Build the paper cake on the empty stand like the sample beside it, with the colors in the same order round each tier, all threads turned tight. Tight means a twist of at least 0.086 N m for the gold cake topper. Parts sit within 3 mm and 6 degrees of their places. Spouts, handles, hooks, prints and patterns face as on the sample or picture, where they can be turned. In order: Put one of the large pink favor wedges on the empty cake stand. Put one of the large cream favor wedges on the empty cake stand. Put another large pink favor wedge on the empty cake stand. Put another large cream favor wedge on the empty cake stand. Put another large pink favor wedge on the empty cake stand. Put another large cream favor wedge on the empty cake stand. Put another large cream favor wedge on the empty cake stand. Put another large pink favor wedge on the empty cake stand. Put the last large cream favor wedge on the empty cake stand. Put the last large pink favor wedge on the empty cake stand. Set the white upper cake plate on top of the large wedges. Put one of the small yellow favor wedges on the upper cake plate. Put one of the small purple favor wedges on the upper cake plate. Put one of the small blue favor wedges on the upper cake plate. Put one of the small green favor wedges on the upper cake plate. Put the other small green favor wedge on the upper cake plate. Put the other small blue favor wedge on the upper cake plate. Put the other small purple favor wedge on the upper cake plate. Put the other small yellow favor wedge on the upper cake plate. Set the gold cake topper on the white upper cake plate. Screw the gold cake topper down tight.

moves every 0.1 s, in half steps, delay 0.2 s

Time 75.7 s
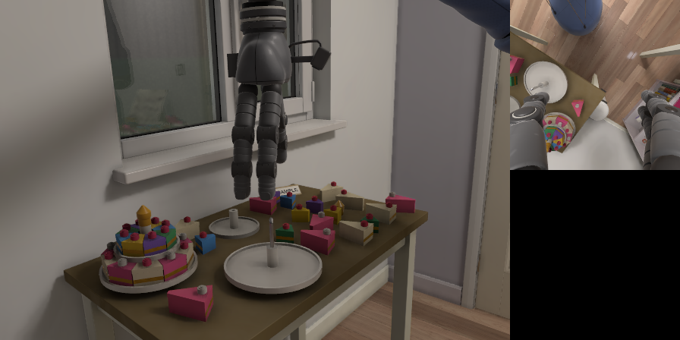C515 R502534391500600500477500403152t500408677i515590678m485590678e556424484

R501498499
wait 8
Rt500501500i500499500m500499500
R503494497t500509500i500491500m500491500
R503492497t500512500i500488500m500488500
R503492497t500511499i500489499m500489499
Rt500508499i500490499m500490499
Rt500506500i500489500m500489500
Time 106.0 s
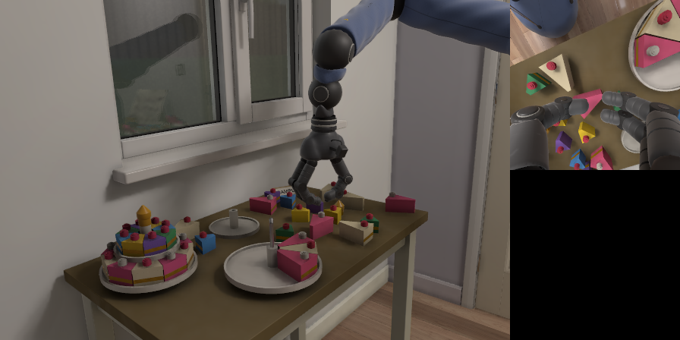C515 R538584498496600501405497468018t500479658i515520660m485520660e605458574

R533502603500524497500e578526561
R531502605500522497500e581526558
R531502605501522499500e581524553
R531502605501520499500e583524549
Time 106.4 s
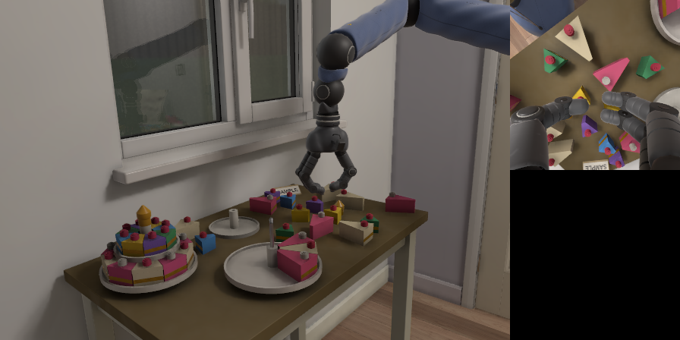C515 R545585521498600500401498485018t500479658i515520660m485520660e623462587

R531502605500518500500e582528544
R530502603500516500500e582530541
R531504605501516499500e576530536
R531506605501512499500e572532531
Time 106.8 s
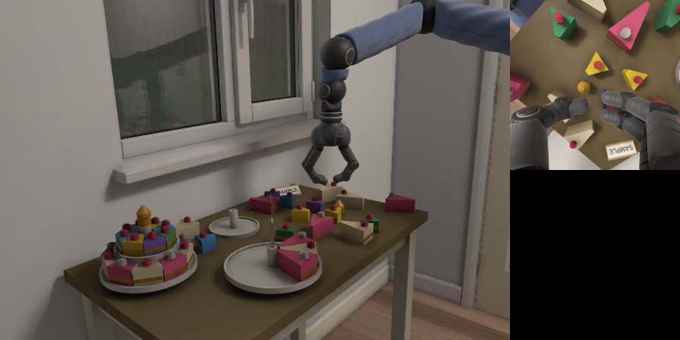C515 R551586541498600500400498497018t500479658i515520660m485520660e636466595

R530506603501510499500e570530528
R529510593501510499500e560532524
R525514580e549528517
R518516557503504500500e532520511
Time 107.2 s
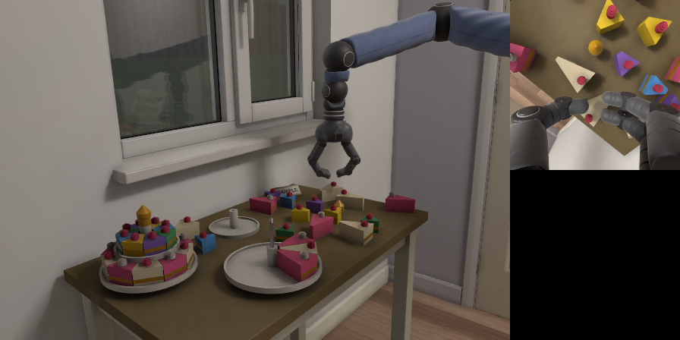C515 R558588566499600499400499507018t500479658i515520660m485520660e656474603

R510514532503504500500
R504508513
R503504503
hold
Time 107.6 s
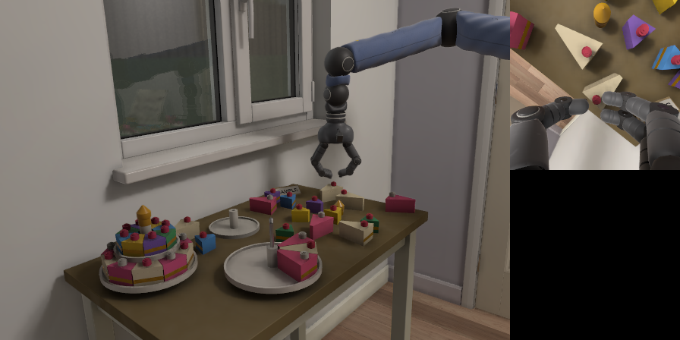C515 R561592574499600500400499509018t500479658i515520660m485520660e661477604

hold
hold
hold
R500504497
R501514499
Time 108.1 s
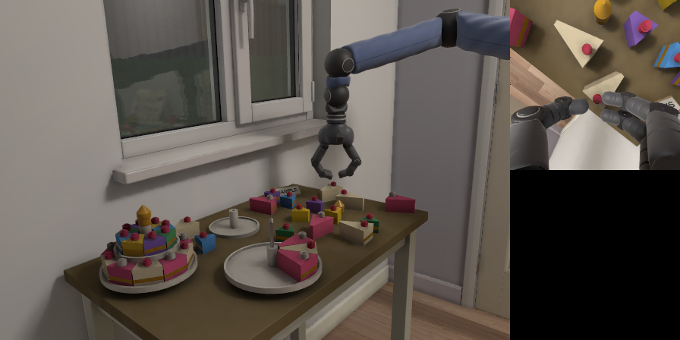C515 R561592575499600500400499510018t500479658i515520660m485520660e661477604

R500524500
R500526500t500504500i500496500m500496500
R501520499t500505500i500495500m500495500
R503512497i500495500
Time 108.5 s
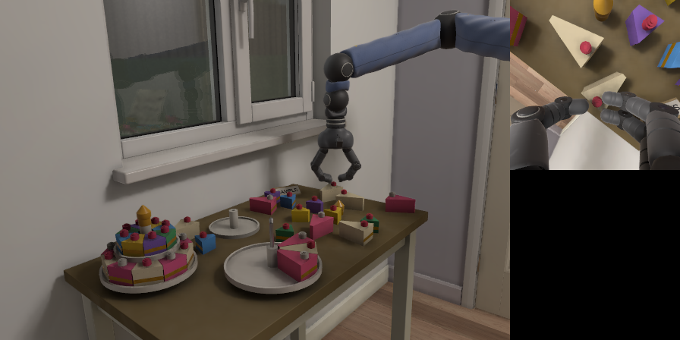C515 R561597575500600500400500510017t500480658i515519660m485519660e659479605

Rt500503500i500495500m500495500
Rt500503500i500495500m500495500
Rt500500501i500495500m500501500
Rt500499500i500500499m500499500
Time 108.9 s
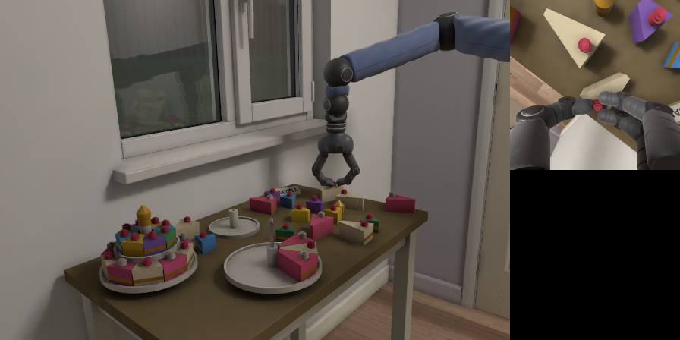C515 R561599575500600500400499510008t500484658i515514660m485514660e659480605

Rt500501499i500499499m500498499
Rt500503498m500496499
hold
R500486497t500504498i500498499
R499474496i500497499
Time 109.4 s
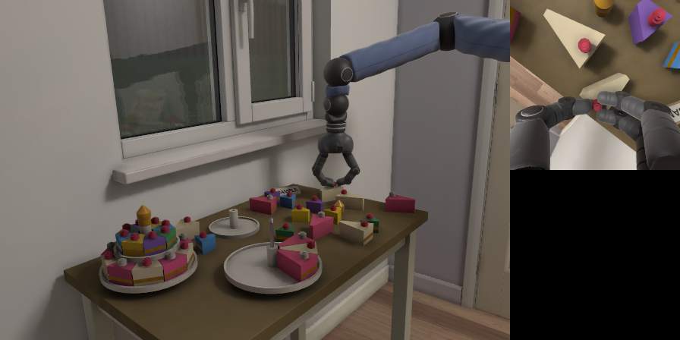C515 R561599575499600500400499510006t500484658i515512660m485513660e659480605

R496458487e500484497
R493446474m500496498e492476494
R479442448500498500500e472468488
R467448427500496500500e450466481
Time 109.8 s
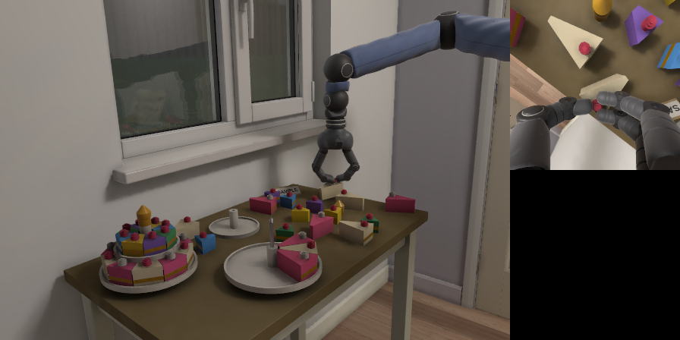C515 R560595574499600500400499510005t500485658i515511660m485513660e660478604

R461458411500494500500e436466475
R458468405499492499500t500504499e428468472
R459478402499492499500e425472469
R459482402500490500500t500504498i500497499m500495497e423478467
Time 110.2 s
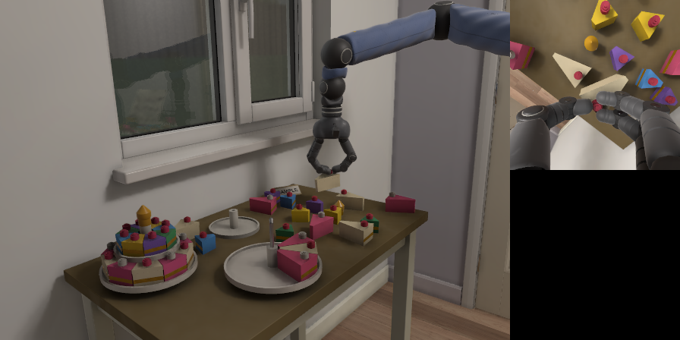C515 R554584560499600500400499507005t500485658i515511660m485513660e650470601

R460486401500488500500e424480464
R457488401499486501500e422480460
R457490401499484501500e425480457
R457490401499482501500e424484453
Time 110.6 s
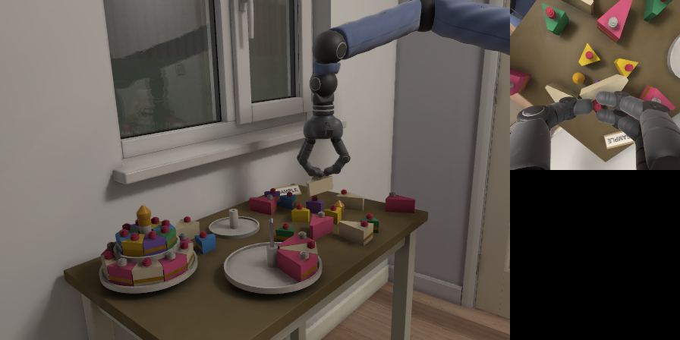C515 R543581537500600501400500498004t500486658i515511660m485513660e629462590

R459490402499482501500e424488450
R457490401499482501500e424488448
R457490401499482501500e424492445
R459492402500484500500e427492442
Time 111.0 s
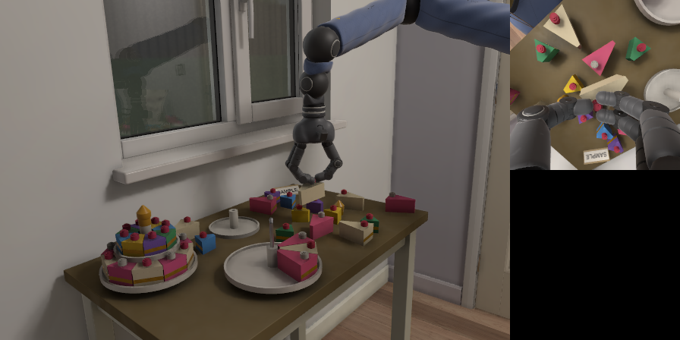C515 R535579519499600500401499487004t500486658i515511660m485513660e616459582

R459492402500486500500e427496439
R457494401499488501500e430496436
R457496401499488501500e432498435
R458498405499490501500e436502434
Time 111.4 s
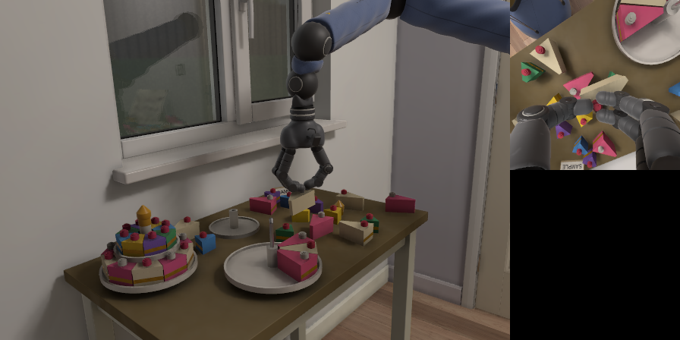C515 R525578499500600500403500475004t500486658i515511660m485513660e599456569

R465504418499494501500e446504441
R473508432499496501500e457508453
R485508457499496501500e471516475
R492508477e483516488
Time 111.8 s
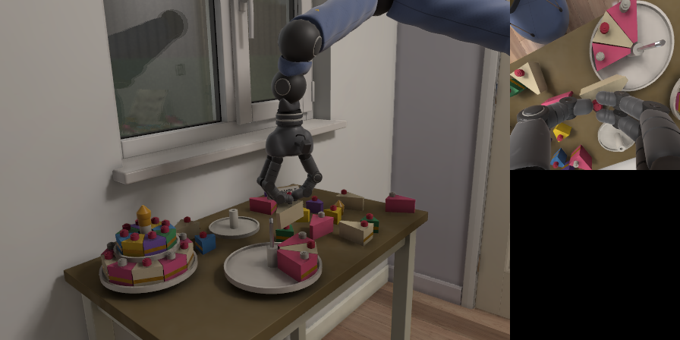C515 R516579479499600500405499469004t500486658i515511660m485513660e585454554

R498506491
R502502496
hold
hold
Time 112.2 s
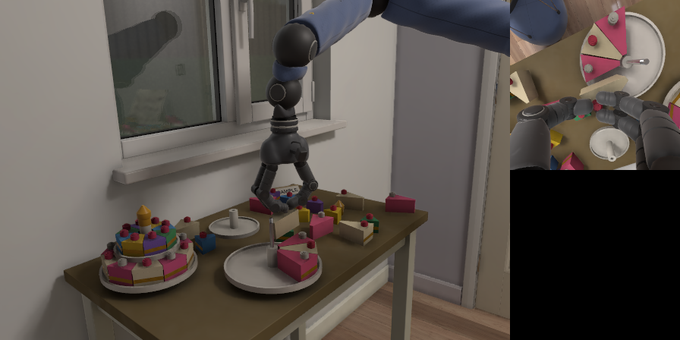C515 R513581473499600499406499467004t500486658i515511660m485513660e581456550

hold
R502508496497494503500
R500518494494490508500
R500534492493490510500
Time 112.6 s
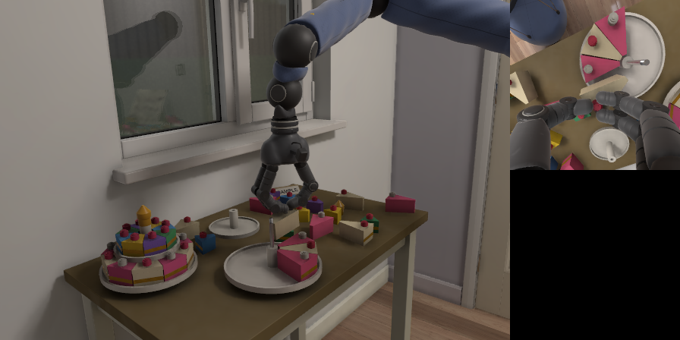C515 R513582473498600498406498465004t500486658i515511660m485513660e581457551

R501542486493492510500
R502540485
R502528487t500503499i500499500e490520498
R500516492t500501500m500498499e493510495
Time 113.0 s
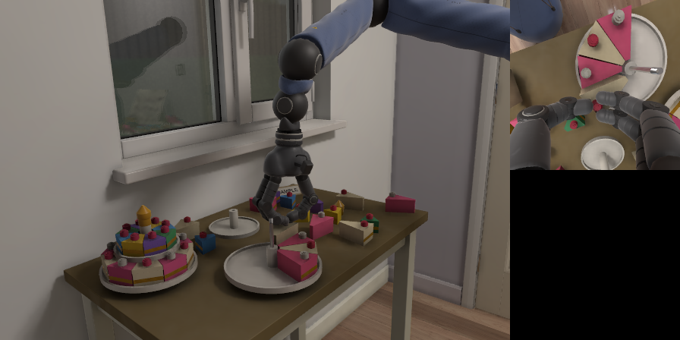C515 R513589471493600494409491461004t500486658i515511660m485513660e582462554

R502510496t500499500i500501500m500501500
Rt500498500i500502500m500502500
Rt500497500i500504500m500504500
Rt500495500i500505500m500504500
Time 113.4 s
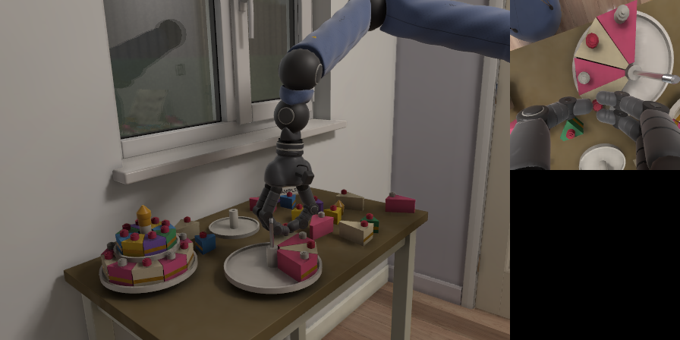C515 R513593470493600494409491461006t500485658i515511660m485514661e580465554

Rt500497500m500504500
Ri500503500
Ri500503500
R501496499
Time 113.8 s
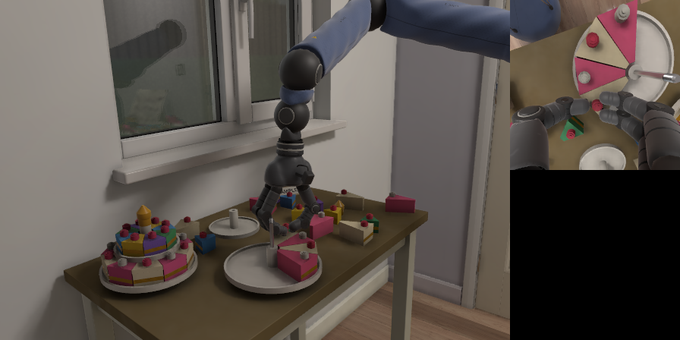C515 R513593470493600494409491461015t500480658i515517660m485519661e581465554

R501490499t500498500i500503500m500501499
R501478499
R504466502m500501500
R511458512
R524460529501502499500
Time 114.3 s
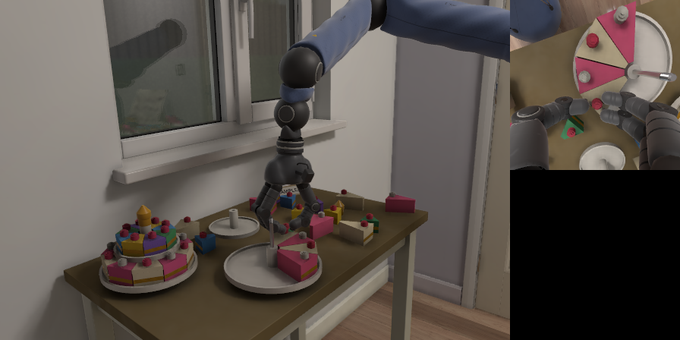C515 R513592470493600494409491461018t500479658i515519660m485520660e581464554

R540472553501506499500e545484543
R552486571503510497500e554492556
R560500583503514494500e559502560
R565512585505516493500e559512560
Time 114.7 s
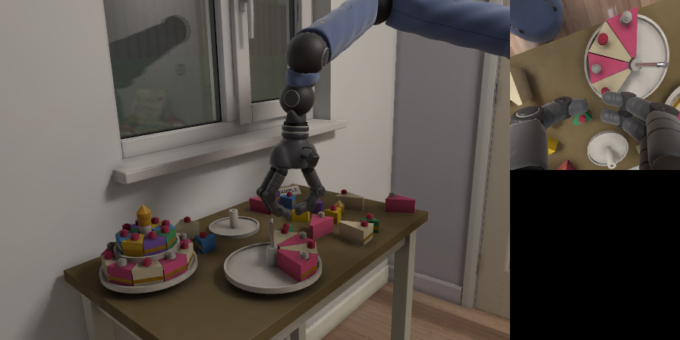C515 R517584477493600494408491462019t500478658i515520660m485520660e588460560

R566516586505518493500e560516559
R561520580505518493500e555518553
R550522566503514494500e545520543
R538524547504510496500e530520529
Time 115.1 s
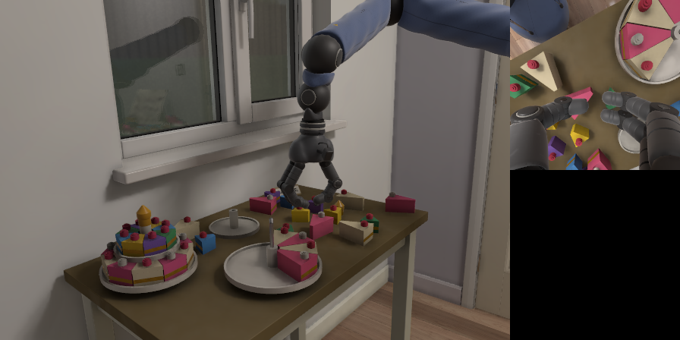C515 R531586495496600497404495473019t500478658i515520660m485520660e601461573

R522520526503508497500e514516515
R511514512
R504506502
R501500499501500499500
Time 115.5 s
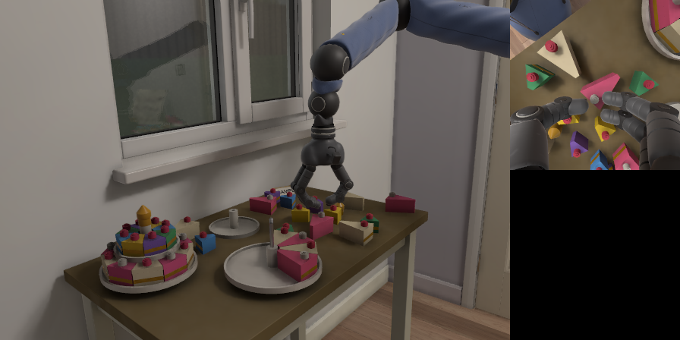C515 R539592506498600499402498481019t500478658i515520660m485520660e609464580

hold
R501498499
hold
hold
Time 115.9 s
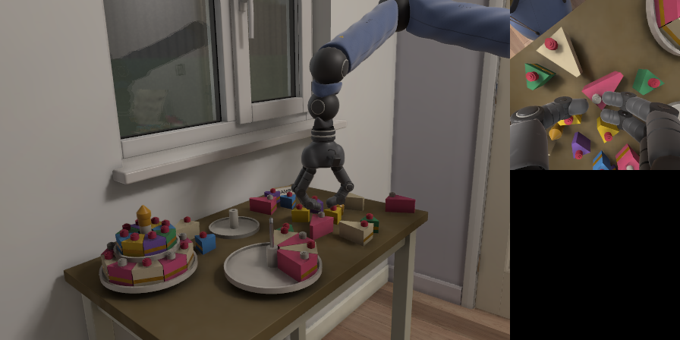C515 R540593507499600499402499482019t500478658i515520660m485520660e608464580

hold
R500504497
R500512497
R501520499
R501524499t500505500i500496500m500496500
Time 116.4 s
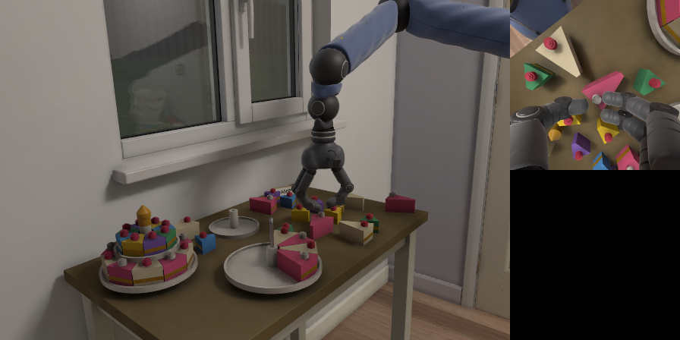C515 R540594507499600499402499482019t500478658i515520660m485520660e608465580

R501520499i500495500m500495500
R501512499t500505500i500495500m500495500
Rt500503500i500495500m500495500
Rt500503500i500495500m500495500
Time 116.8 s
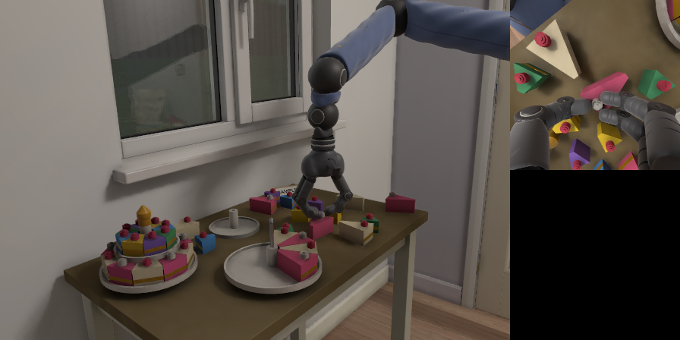C515 R540599507500600499402499482011t500483658i515516660m485517660e607468580

Rt500498500i500499500m500495500
Rt500500499i500499499m500499499
Rt500502498i500498498m500499498
hold
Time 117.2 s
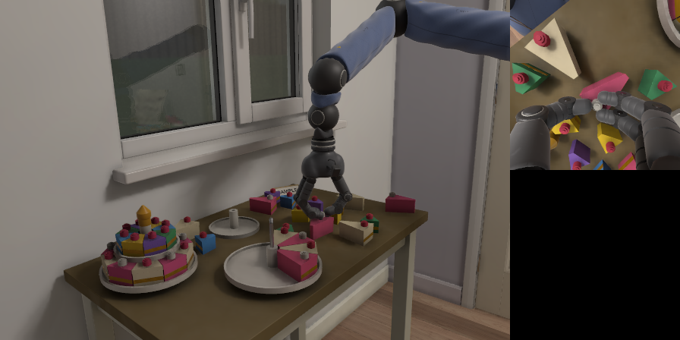C515 R540599507499600499402499482007t500483659i515513661m485512661e607468580

R500496497
R502486496t500503499m500498499
R502474496
R496454493500498500500e507474496
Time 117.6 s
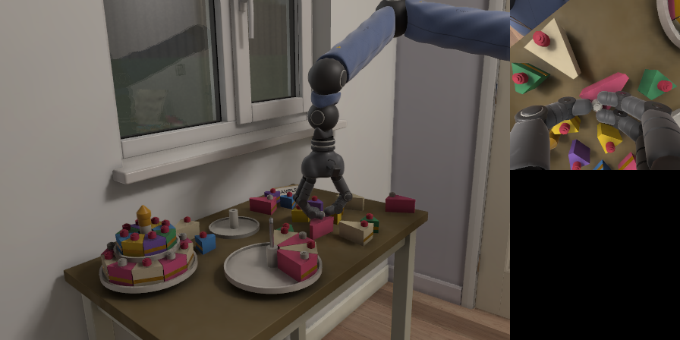C515 R540599507499600499402499482006t500484658i515513659m485513660e607468580

R489436488500492500500t500503499i500498499m500497499
R469424472500482500500
R449426457501472499500i500497499
R433440442501466499500e446458438
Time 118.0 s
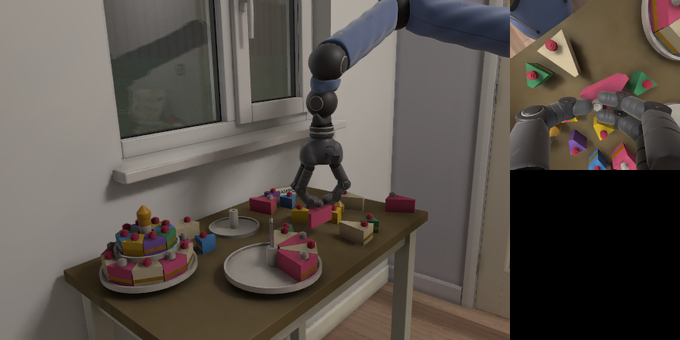C515 R538589506499600499403499478005t500485658i515513659m485513660e608463579

R423456435500462500500
R419472430500460500500t500504499m500496499
R416482430501460501500i500497499
R417490427500462503500t500504498i500496499e431490419
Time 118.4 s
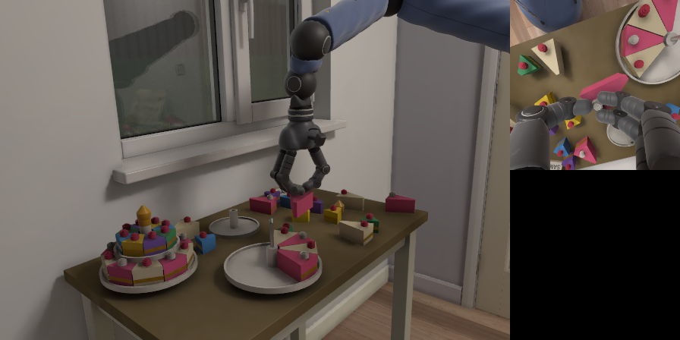C515 R520577492500600499413500450005t500485658i515512660m485512660e594454563

R419496430500462503500t500504498m500496498
R432508441499462501500
R448518453500464500500
R470522473500472503500
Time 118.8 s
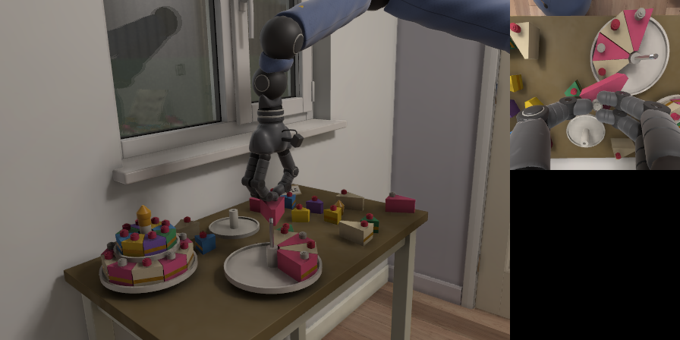C515 R503577478500600499431499428004t500485658i515512660m485512660e580452546

R488518487500482503500
R500510497
R501502499
hold
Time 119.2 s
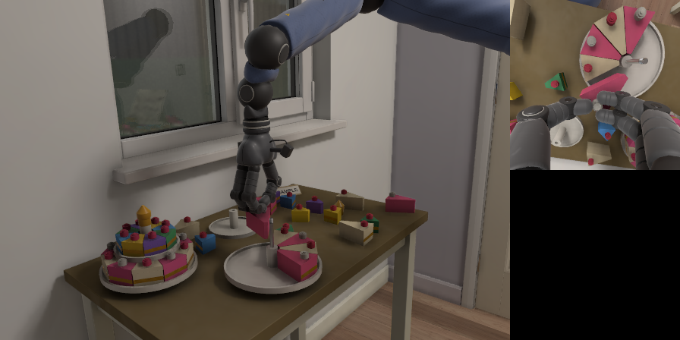C515 R498581474500600499442499418004t500485658i515512660m485512660e576454541

hold
hold
R503506497497498500500
R504518496494498500500e500514508
R507534493494498500500e494526508
